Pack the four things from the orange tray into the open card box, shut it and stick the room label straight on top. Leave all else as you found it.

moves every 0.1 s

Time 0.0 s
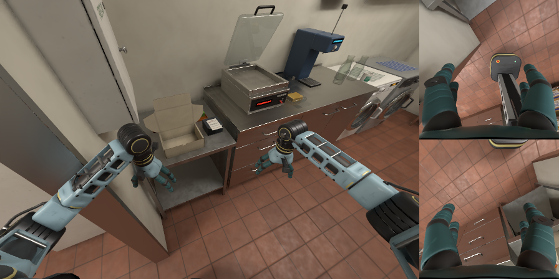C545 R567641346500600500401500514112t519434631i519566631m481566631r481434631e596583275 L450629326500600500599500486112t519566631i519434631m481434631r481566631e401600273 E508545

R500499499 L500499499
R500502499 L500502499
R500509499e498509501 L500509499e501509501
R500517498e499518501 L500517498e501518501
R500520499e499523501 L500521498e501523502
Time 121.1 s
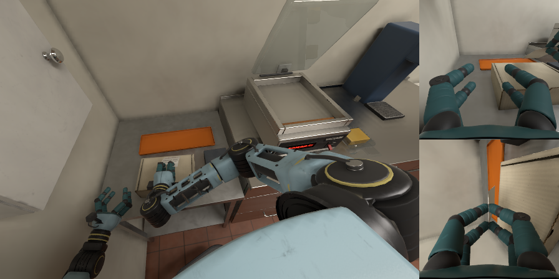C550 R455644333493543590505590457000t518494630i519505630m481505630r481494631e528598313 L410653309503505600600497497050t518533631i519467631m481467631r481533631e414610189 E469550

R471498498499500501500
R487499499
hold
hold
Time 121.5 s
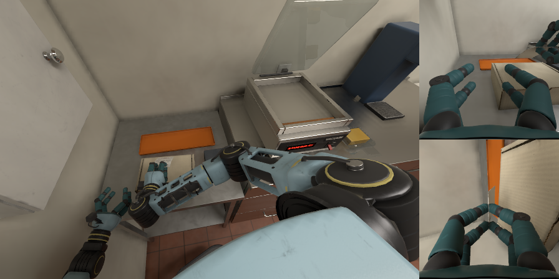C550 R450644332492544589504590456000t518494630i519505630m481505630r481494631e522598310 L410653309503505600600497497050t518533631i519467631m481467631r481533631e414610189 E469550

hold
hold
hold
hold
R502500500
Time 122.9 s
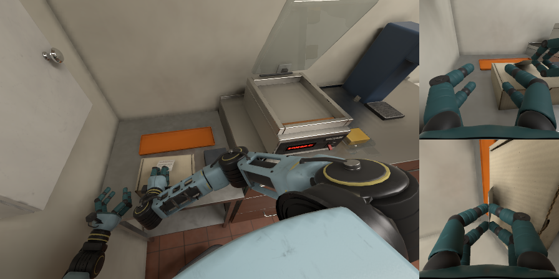C550 R450654332492546589504589454000t518494630i519505630m481505630r481494631e521600307 L410653309503505600600497497050t518533631i519467631m481467631r481533631e414610189 E469550

R502520490484500499500
R503516491482500498500t500508497i500490495m500489494r500515492
R502510494484500499500t500503499i500496499m500496498r500505498
R502504497489500499500t500499500i500501500m500501500r500499500
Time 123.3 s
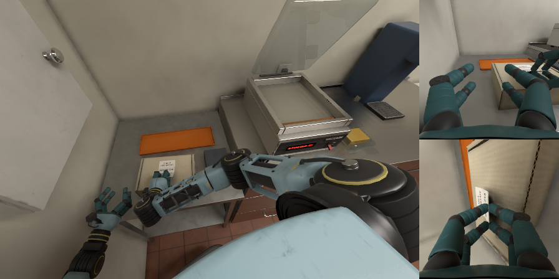C550 R450661329494562579505579439000t518493630i519505630m481506630r481494631e523601307 L410653309503505600600497497050t518533631i519467631m481467631r481533631e414610189 E469550

R501500499494500500500t500497500i500503500m500503500r500497500
R501498501496500500500t500495500i500505500m500505500r500495500
R501497502495500500500t500481500i500519500m500519500r500481500
R501497503492500499500t500482501i500519501m500524500r500481500
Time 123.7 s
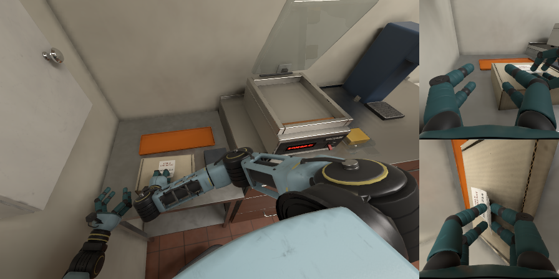C550 R450661329494567574505574433009t518486630i519512630m481512630r481488631e524601308 L410653309503505600600497497050t518533631i519467631m481467631r481533631e414610189 E469550

R501497504491500499500t500487501m500524500r500485500
R500497504490500499500m500518499r500493500
R500497504490500499500t500499500m500512499
R500497504489499500500
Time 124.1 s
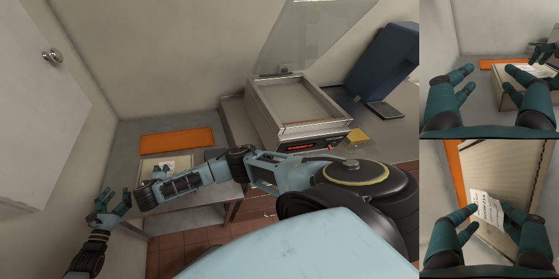C550 R450660330495575566506566425037t518473631i519526631m481532630r481473631e525600310 L410653309503505600600498497050t518533631i519467631m481467631r481533631e414610189 E469550

R500497504488499500500m500505500
R501498505486500499500m500502501
R500499506486500499500m500500501
R500499507486500499500m500497501
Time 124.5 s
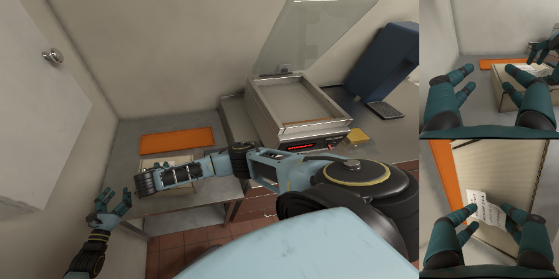C550 R450660332495585553507553416038t518473631i519527631m481536630r481473631e527598312 L410653309503505600600498497050t518533631i519467631m481467631r481533631e414610189 E469550

R501500506487500499500m500495501
R501500505489500499500m500494501
R502499503493500499500m500494501
R501499501m500495500
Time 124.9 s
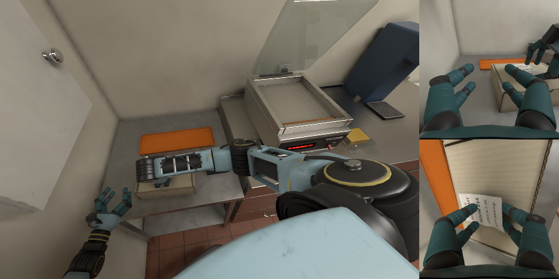C550 R450660333496591541508542409038t518473631i519527631m481531631r481473631e527597313 L410653309503505600600497497050t518533631i519467631m481467631r481533631e414610189 E469550

Rm500495500
hold
Rm500497500
hold
